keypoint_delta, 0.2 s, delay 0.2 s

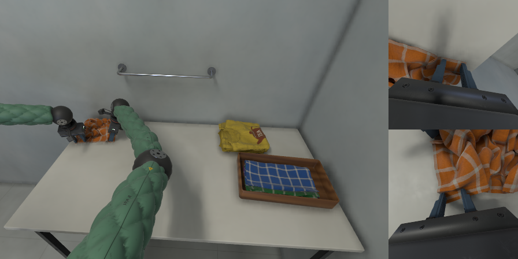R -440 729 806, -41 91 -3, -7 0 100, 36. L -605 730 775, -6 96 26, -98 0 -21, 34. Base. Camera 745, 1 64 77, 100 -2 0

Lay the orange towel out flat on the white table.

R500503500500500504500500495 L500503499504500500495500498 B500500500
